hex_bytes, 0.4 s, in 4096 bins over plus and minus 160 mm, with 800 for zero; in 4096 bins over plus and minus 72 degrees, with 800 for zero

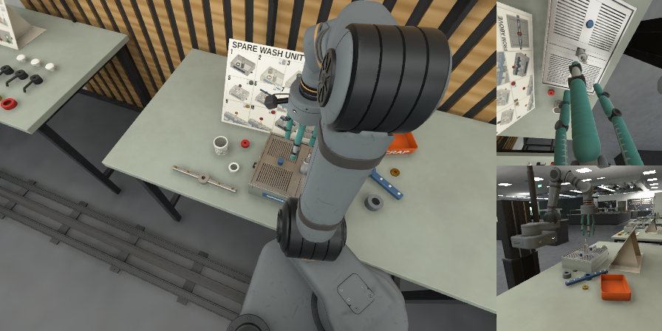R 140 558 386, 1 100 -1, 63 -1 -78, 66. Base. Camera 1580, 0 87 49, 100 0 0

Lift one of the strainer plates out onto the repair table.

7426AEC048008008007BE800800800
